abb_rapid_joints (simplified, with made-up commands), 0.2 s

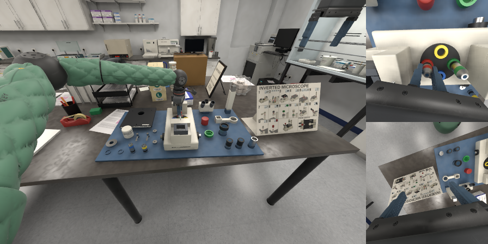R joints -14 128 27 93 127 -95 19, 678 -528 1377, 0 0 -100, 0 100 0, 110. L joints 105 25 -107 95 102 -78 144, 796 -1 1006, 0 0 -100, -97 23 0, 23. Torso joints 642. Base. Head -1 36. Camera 150 -6 1415, 80 -2 -60, -3 -100 0
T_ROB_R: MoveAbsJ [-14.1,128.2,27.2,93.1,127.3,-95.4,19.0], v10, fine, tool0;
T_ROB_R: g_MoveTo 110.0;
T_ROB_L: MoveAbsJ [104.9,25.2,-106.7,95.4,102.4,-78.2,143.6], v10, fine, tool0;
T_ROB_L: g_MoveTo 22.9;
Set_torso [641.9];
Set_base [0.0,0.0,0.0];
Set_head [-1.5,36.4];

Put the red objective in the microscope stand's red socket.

T_ROB_R: MoveAbsJ [-14.2,128.1,27.2,93.2,127.2,-95.2,19.0], v10, fine, tool0;
T_ROB_L: MoveAbsJ [104.3,25.2,-106.4,95.3,102.0,-78.5,132.1], v20, fine, tool0;
T_ROB_L: g_MoveTo 0.0;
Set_torso [643.5];
Set_base [0.1,0.2,0.0];
